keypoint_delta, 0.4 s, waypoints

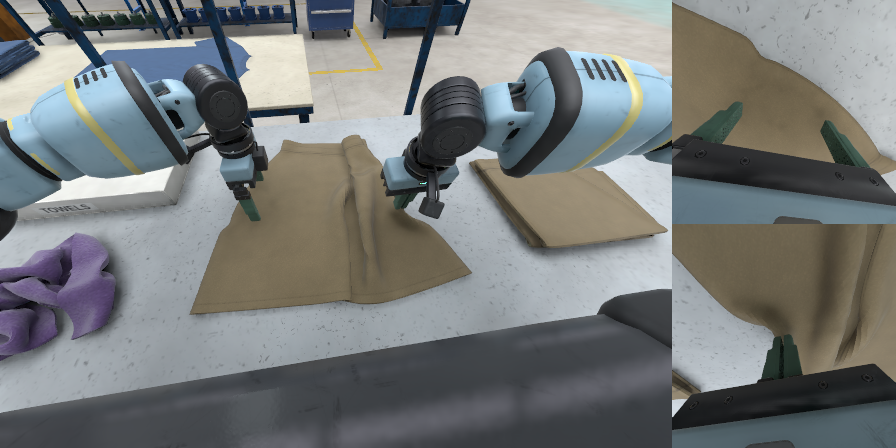R 136 357 305, -3 98 20, -99 0 -16, 2. L -177 372 340, 0 100 -1, -13 1 99, 110. Base. Head -8 55. Camera 411, 0 82 57, 100 0 0

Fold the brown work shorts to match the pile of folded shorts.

R501535498503500498494500497 L501526500501500503499502503 B500500500
